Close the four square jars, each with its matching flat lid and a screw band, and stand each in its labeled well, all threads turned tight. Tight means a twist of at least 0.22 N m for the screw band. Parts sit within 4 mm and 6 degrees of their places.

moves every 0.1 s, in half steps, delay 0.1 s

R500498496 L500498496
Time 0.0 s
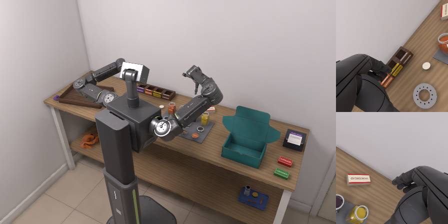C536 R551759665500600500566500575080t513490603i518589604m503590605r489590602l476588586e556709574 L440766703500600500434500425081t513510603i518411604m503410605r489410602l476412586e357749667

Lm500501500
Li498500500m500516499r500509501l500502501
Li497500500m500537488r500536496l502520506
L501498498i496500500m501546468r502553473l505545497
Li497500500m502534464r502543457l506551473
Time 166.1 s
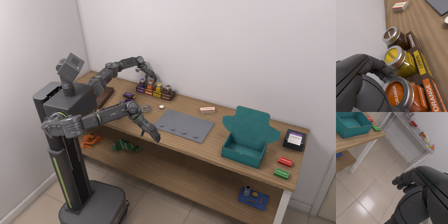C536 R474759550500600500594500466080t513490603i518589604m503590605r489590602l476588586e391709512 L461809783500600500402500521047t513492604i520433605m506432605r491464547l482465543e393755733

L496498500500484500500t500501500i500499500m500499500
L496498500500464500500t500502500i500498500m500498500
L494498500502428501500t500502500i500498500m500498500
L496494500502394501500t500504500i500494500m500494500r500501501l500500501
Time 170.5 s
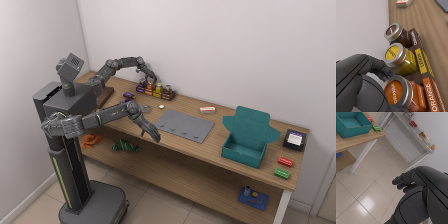C536 R474759550500600500594500466080t513490603i518589604m503590605r489590602l476588586e391709512 L461810783500600500401500517049t512491604i520430605m505430605r491464547l482465543e393750733

L496494498500486500500t501501500i500498500m500499500
L494494498499454502500t500501500i500497500m500498500
L494494500501416503500t500502500i500497500m500497500
L496492500502388501500t500504500i500497500m500496500
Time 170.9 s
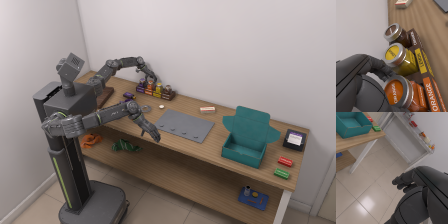C536 R474759550500600500594500466080t513490603i518589604m503590605r489590602l476588586e391709512 L461811783499600499400499509053t513493604i521427605m505428605r492465548l482465543e393750733

L498490499503382497500t500503500
L502488496502388494500
L502490494502396494500t500501500r500500501l500500501
L503496493500398494500l500502502
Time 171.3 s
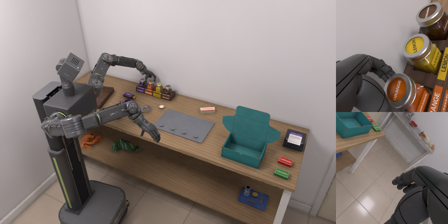C536 R474759550500600500594500466080t513490603i518589604m503590605r489590602l476588586e391709512 L460810784498600500414498450058t513496604i521425605m505425605r492465548l482465543e384737734

L500500494502398496500r499501505l501502503
L500502494502392496500t499500500i499500500r499501504l500501502
L497502497501378498500l500500502
L498500499503360497500r500500502
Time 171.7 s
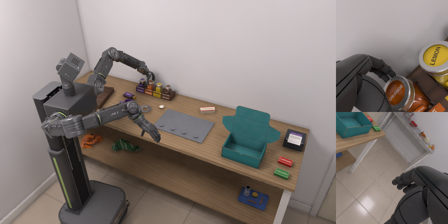C536 R474759550500600500594500466080t513490603i518589604m503590605r489590602l476588586e391709512 L461809783499600499453499412059t513497604i520425605m505425605r491466552l482467546e396723729

L497498501503350497500l500500501
L496496500503352499500r500500502l500500501
L492498499502380501500r500500502l500500501
L489500495500414500500l501500501
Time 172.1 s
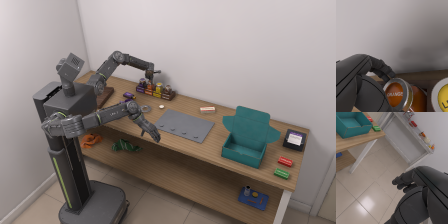C536 R474759550500600500594500466080t513490603i518589604m503590605r489590602l476588586e391709512 L462809783500600500526500403059t512497604i520425605m505425605r492466554l481467548e405730728

L487500495500442500500l501500501e524564499
L489498495500456500500t500498500i500501500m500502500l501500502e529542493
L490498498500466500500t500495500i500505500m500505500e533522488
L492500499500474500500t500495500e531512487
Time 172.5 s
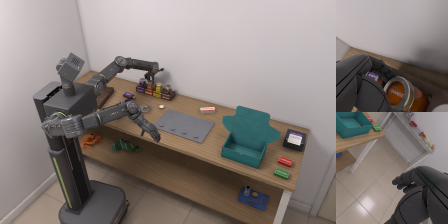C536 R474759550500600500594500466080t513490603i518589604m503590605r489590602l476588586e391709512 L461809783500600501557501418057t513496604i520426605m505426605r492466555l482467549e410741728

Lt500495500i500504500m500504500e521506491
L497500497498492499500i500501500m500501500
Lt501488500i500503500m500504499r500500498l500500498
Lt502480498i500508499m500508498
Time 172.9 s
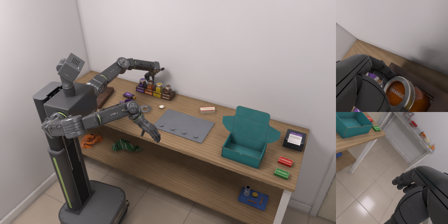C536 R474759550500600500594500466080t513490603i518589604m503590605r489590602l476588586e391709512 L461810783500600500564501423050t512493604i520430605m505430605r492466555l482467550e414742726

Lt502480497i499509499m500509498r500500498l500500498
Li499511499m500510498r500500498l501500498
Lt501486498i499508500m500507499r500500498
L497498497502514501500t501489499i500506500m500505500r500500498l500500498e498478499
L497496497502530501500t501491500i500504500m500504500r500500498l500500498
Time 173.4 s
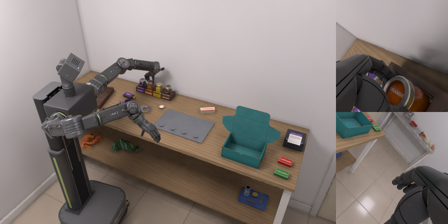C536 R474759550500600500594500466080t513490603i518589604m503590605r489590602l476588586e391709512 L461810783500600500564500423047t512491604i520431605m505431605r492466552l483467547e414743726

L499496497500556500500t501493500m500503500r500500498
L496498500500584500500t501494500i500504500r500499498l500499498
L493498501498608499500l500499499
L491500501498622499500t501493499i500505499m500505499
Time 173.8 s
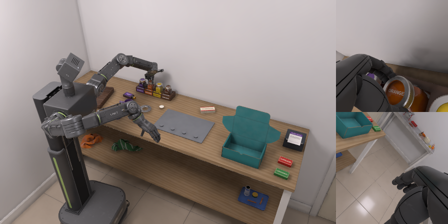C536 R474759550500600500594500466080t513490603i518589604m503590605r489590602l476588586e391709512 L461809783500600501537501407048t512491605i520430605m505430605r492466549l482466544e412734726

L491500501498628499500t501492499r500499499
L492500499498630499500t501491499l500499499
L494498500500626500500i499504500
L496498500500614500500t501492500m501503500
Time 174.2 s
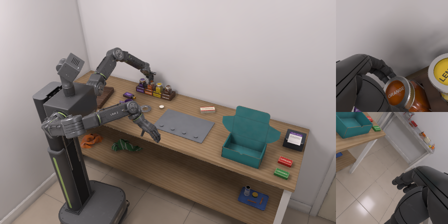C536 R474759550500600500594500466080t513490603i518589604m503590605r489590602l476588586e391709512 L461810783500600499470499404048t512491604i520430605m505431605r492465548l482465544e405722725

L497496501503604499500t500493500
L497498501503596499500t499494500i500504500l500501501
L498498499501596498500r500500501
L500500496500596500500t498491499i500505500
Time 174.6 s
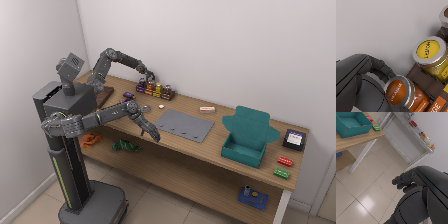C536 R474759550500600500594500466080t513490603i518589604m503590605r489590602l476588586e391709512 L460810784499600500425500434048t513492605i520430605m506431605r492464548l482465544e392726730

L500502494498606499500t498490499m500504499
L503502493498616499500r500500499l500499499
L503502493499616497500t498493499i499505500
L503502493499606497500t498495500i499504500m500504500
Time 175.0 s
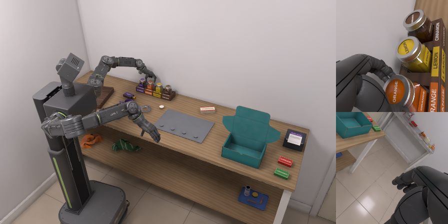C536 R474759550500600500594500466080t513490603i518589604m503590605r489590602l476588586e391709512 L460810784499600499401499483048t513490604i520429605m506430605r492465548l481465544e384743734

L500496494501576498500t500498500i500502500m500502500
L500492496501540498500t502500500i501500500m500501500r500500501l500501501
L497492497503504499500t502500500i501499500m500499500
L494494498500476500500t501501500i500498500m500498500
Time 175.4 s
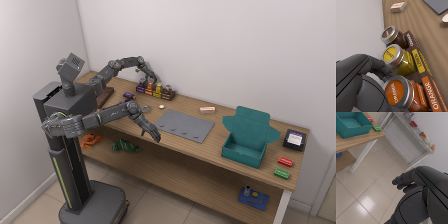C536 R474759550500600500594500466080t513490603i518589604m503590605r489590602l476588586e391709512 L461811783500600500402500522050t513492604i520429605m505430605r492465548l481465544e397751732

L494496498501440503500t500501500i500497500m500497500
L496494500502402501500t500503500i500495500m500496500
L497492501503382499500t500503500i500497500
L498488499504380495500m500498500e474398495
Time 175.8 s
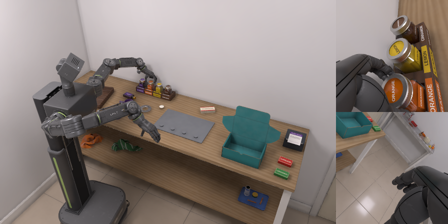C536 R474759550500600500594500466080t513490603i518589604m503590605r489590602l476588586e391709512 L460811784497600500401497488056t513494604i520425605m505426605r492465549l481466544e388748734

L500488494502388494500t500502500r500501502l501501502
L503492493500394494500r500501504
L503496493500394494500l501502503
L500500494500394496500r500501504
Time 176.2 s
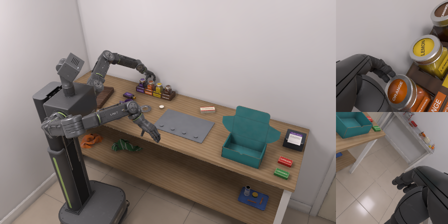C536 R474759550500600500594500466080t513490603i518589604m503590605r489590602l476588586e391709512 L460809784499600500425499433059t513496604i520425605m505425605r492466552l482467546e387731733

L500502496501382498500l500500501
L498500499503366499500l500500501
L497498501503352497500l500500501
L496496500505346498500
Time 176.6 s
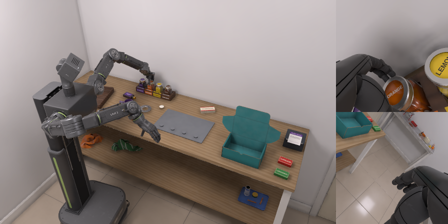C536 R474759550500600500594500466080t513490603i518589604m503590605r489590602l476588586e391709512 L461810783499600499479499402059t513496604i520425605m505425605r492467555l482468548e398726729

L492498499503370499500l500500501
L491500496502406501500
L489500495499442502500
L491500496499464502500l500499501
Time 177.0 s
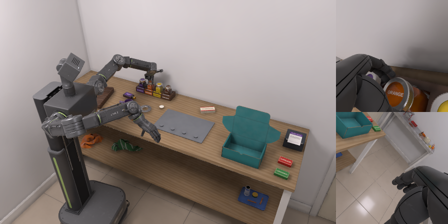C536 R474759550500600500594500466080t513490603i518589604m503590605r489590602l476588586e391709512 L461810783500600501543500410059t513497604i520425605m505425605r492467555l482468549e406738729

Re504502502 L493496497500472500500e522526494
Re504502502 L494496500500474500500e526512489
L496498498500476500500t500495500i500505500m500505500e533500484
L497500497500480500500e530498485
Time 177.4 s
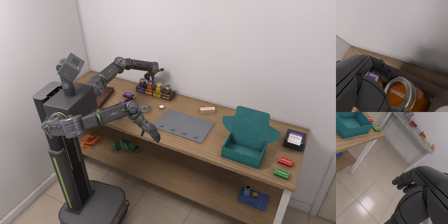C536 R474759550500600500594500466080t513490603i518589604m503590605r489590602l476588586e391709512 L460809783500600500557501418059t513496604i520425605m505425605r492467555l482467550e409743728

L498502495500484500500t500495500i500505500m500505500
Lt500496500i499501500m500501500e518504493
L497500497500502500500t501489499i499504500m500503499r500499499l500500498
L499498497500520500500t501481498i499508500m500507499r500500497l501500498
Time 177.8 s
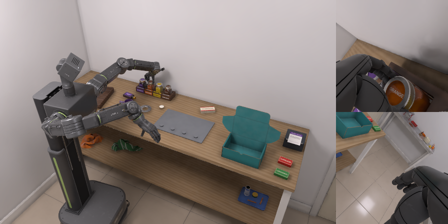C536 R474759550500600500594500466080t513490603i518589604m503590605r489590602l476588586e391709512 L461810783499600500564501423050t512492604i520430605m505430605r492467555l482467550e414743726

L499496497501538498500t502480498m500508499
L496496498501566498500t501482498i500511499m500510499r500500498l501500498
L493498501498592499500t501487499i500509500m500508499r500500498
L490498502497614501500t501490499i500508499m500507499r500500498l500500498
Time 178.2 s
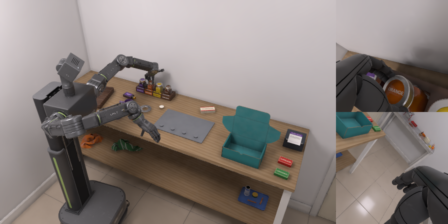C536 R474759550500600500594500466080t513490603i518589604m503590605r489590602l476588586e391709512 L462810783500600501550501413047t512489604i520429605m505430605r492466552l483467548e412737726

L490500502497624501500t501492499i500506499m500506499r500500498l500500498e462416493
L491500501500628500500t502493499m500505499r500500498e458438497
L492500499500630500500i500504500m500503500l500499498
L494498498500622500500t501492500i500503500r499499499l500499499
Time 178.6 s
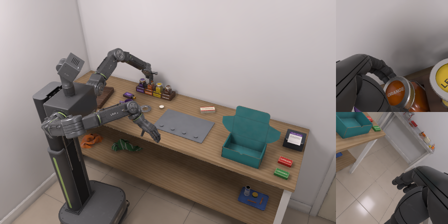C536 R474759550500600500594500466080t513490603i518589604m503590605r489590602l476588586e391709512 L461810783500600500489500401048t512492604i520431605m505431605r492466550l482467545e407723725

L496496500501610498500t500493500m500502500
L497496501501600498500t499494500r499499500
L498498499501596498500l500500501
L499498497500596500500t498493499i499504500m500503499
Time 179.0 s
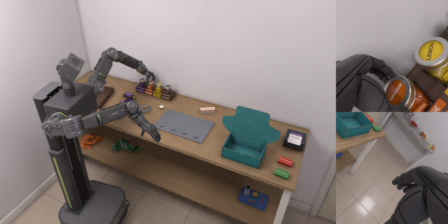C536 R474759550500600500594500466080t513490603i518589604m503590605r489590602l476588586e391709512 L460810783500600499434499425048t514491605i520430605m505431605r491466549l482466544e395724729

L502500494500600500500t498492499i499505500m500504499r500499500
L503502493500610500500l500500499
L503502493499618497500
L503502493499614497500i500505500
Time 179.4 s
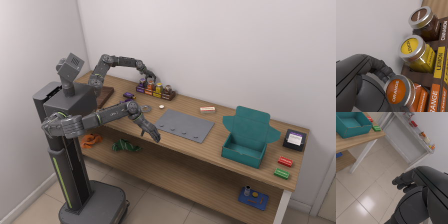C536 R474759550500600500594500466080t513490603i518589604m503590605r489590602l476588586e391709512 L460810784498600500404498474048t514490604i520429605m505431605r491465549l482466545e384740734

L503498493500598496500t498496500i500504500m501503500
Lt500499500i500502500m501501500
L500488494501524498500t501501500i500499500m501500500
L498488495503490499500t500501500m500499500
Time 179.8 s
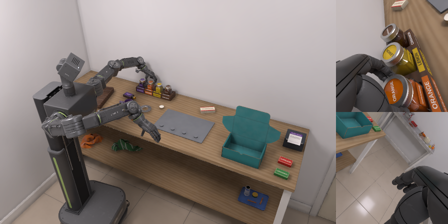C536 R474759550500600500594500466080t513490603i518589604m503590605r489590602l476588586e391709512 L461811783500600499402500521049t514492604i519429605m505430605r491465549l482466544e396751732

L495492496500466500500t499501500i500497500m500498500
L494494500502440501500t500501500i500497500m500497500
L496494500500422500500t500503500i500496500m500496500
L498494499503416499500t500504500i500499500r500500501l500500501
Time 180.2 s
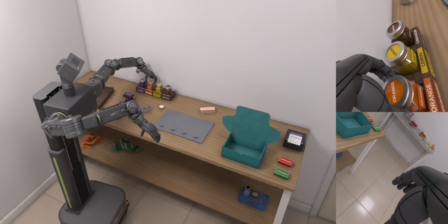C536 R474759550500600500594500466080t513490603i518589604m503590605r489590602l476588586e391709511 L461811783499600500400499502054t514493604i519426605m505428605r491465549l482466544e391749734

L499492497502422496500t499495500i500504500m500504500r500502507l501501506e465442500
L500492496502442496500e485456500
L500494496500462496500i500505500m500505500
L499496497499480497500t500500501i500505500m500502500
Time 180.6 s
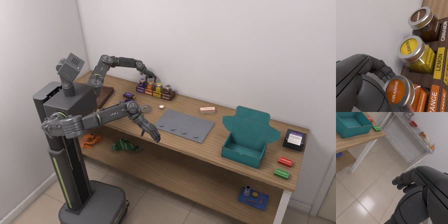C536 R474759550500600500594500466080t513490603i518589604m503590605r489590602l476588586e391709512 L461810783499600500407500464050t512491604i520428605m505430605r491467555l482467549e383741734

Lt500499500i501500500m500501500
Lt501489499i500503500m500504499r500499499l500500499
Lt502479497i499507500m500508499r500500497l500500498
Lt503475496i499511499m500511498
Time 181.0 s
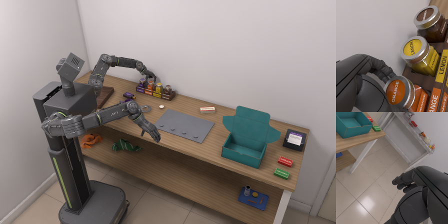C536 R474759550500600500594500466080t513490603i518589604m503590605r489590602l476588586e391709512 L461810783500600500409500458048t512491604i520430605m505431605r491466555l482467549e383739734

Lt503477496r500500498l501500498
Lt503476495i499513498m500512497r500500498l501499498
Lr500500498
L499498497500506500500i499512499r500500498l500500498
L499496497500514500500
L499496497500526500500r500500498l500500498
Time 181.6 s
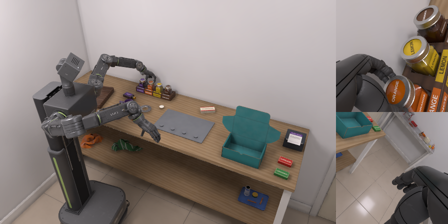C536 R474759550500600500594500466080t513490603i518589604m503590605r489590602l476588586e391709512 L461810783500600500409500458046t512490604i520431605m505431605r492466551l482466546e383739734

L498498499500538500500
L498498499500546500500r500499498l500499498
L499498497500550500500
L500498496501550498500
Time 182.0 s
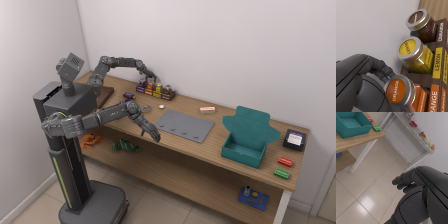C536 R474759550500600500594500466080t513490603i518589604m503590605r489590602l476588586e391709512 L461810784500600500403500474046t515489605i520430605m505432605r492466549l482466544e383744734

L500498494501548498500t496476495m501510498r500499499l500499499
L500498494501538498500
Lt493476495
Lt491476495r500499499
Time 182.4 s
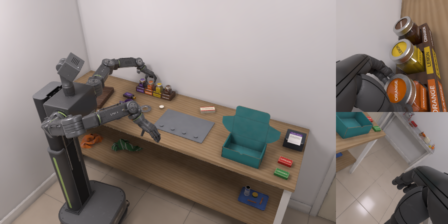C536 R474759550500600500594500466080t513490603i518589604m503590605r489590602l476588586e391709512 L461810784500600500400500498045t519489604i518430605m504433605r492465548l482465543e387749734

hold
Lt489476495
hold
Lt490477495m501508499
L499498493500502500500t494489499i501506500m501504500
L499496493500496500500t501500500i500499500m501500500
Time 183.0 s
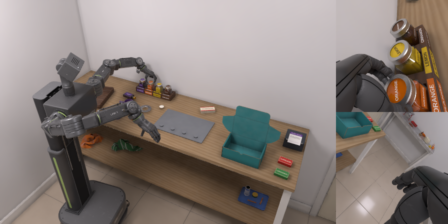C536 R474759550500600500594500466080t513490603i518589604m503590605r489590602l476588586e391709511 L461810784501600500400501502045t519490605i518430605m504433605r492464547l482465542e388749734

L499496493500492500500t501501500m500499500
L498494495500490500500t501501500i500498500m500498500
L495482496500494500500t500501500i500497500m500498500
L495462496500502500500t500502500i500496500m500497500
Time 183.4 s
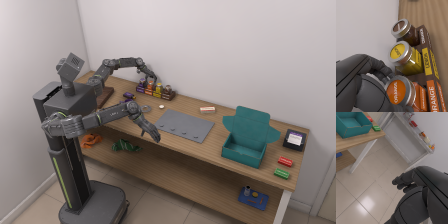C536 R474759550500600500594500466080t513490603i518589604m503590605r489590602l476588586e391709511 L461810783500600500400500498050t519493605i518428605m504431605r492464547l482465542e387749734

L492432492500496500500t497505500i500495500m501494500r500502502l500501501
L489398485500484500500t495504500i501498500m501495500r500502505l500502505
L477378467500468500500t495502500i501501500m501497500r500502505l500501503
L465368440500458500500r500500503l500500504
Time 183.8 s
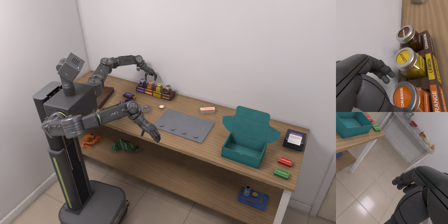C536 R474759550500600500594500466080t513490603i518589604m503590605r489590602l476588586e391709511 L461802782500600500400500496060t516497605i519423605m504426605r492466549l482466544e383745734

L457388421501460498500r500500502l501501503
L457422417501468498500t499500500r500500503l501501503
L466458431499480497500r500500503
L479482457l500500501
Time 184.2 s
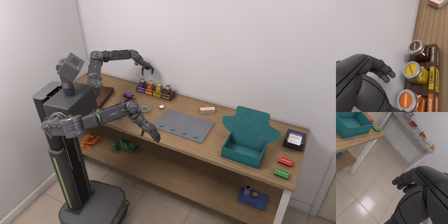C536 R474759550500600500594500466080t513490603i518589604m503590605r489590602l476588586e391709512 L455785773500600501403500475059t513497605i519425605m505425605r492467553l482467549e368730732

L489494480l500500501
hold
hold
hold
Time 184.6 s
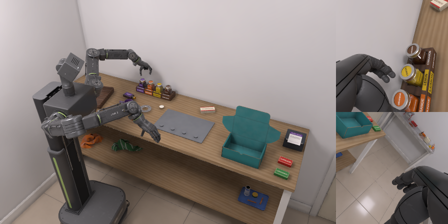C536 R474759550500600500594500466080t513490603i518589604m503590605r489590602l476588586e391709512 L453783768501600500404501471059t513497605i519425605m505425605r492466555l482467550e364726730

hold
hold
hold
L497500501
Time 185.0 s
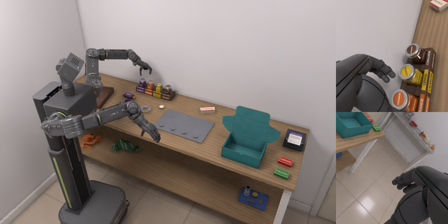C536 R474759550500600500594500466080t513490603i518589604m503590605r489590602l476588586e391709512 L453783768501600500404501471059t513497605i519425605m505425605r492466555l482467550e364726730

hold
hold
hold
hold
